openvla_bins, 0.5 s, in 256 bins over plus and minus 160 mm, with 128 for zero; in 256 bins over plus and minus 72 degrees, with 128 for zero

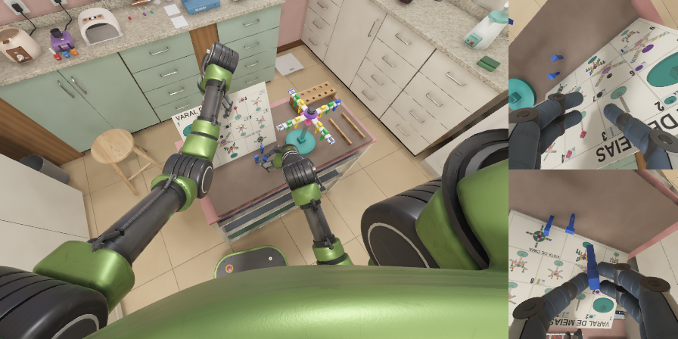R 44 -42 800, -51 1 86, -49 82 -30, 7, tips 0 -12 145, 12 12 147, -12 13 147. L -129 -222 816, 13 47 87, -95 -19 24, 23, tips 0 20 146, 12 -20 147, -12 -19 146. Base. Camera 935, 0 -44 -90

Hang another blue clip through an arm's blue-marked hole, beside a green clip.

142 36 152 109 130 137 0 128 128 128 128 128 128 128 128 128 128 128 128 128 128 128 46 128 128 128 128 128 128 128 128 128 128 128 128
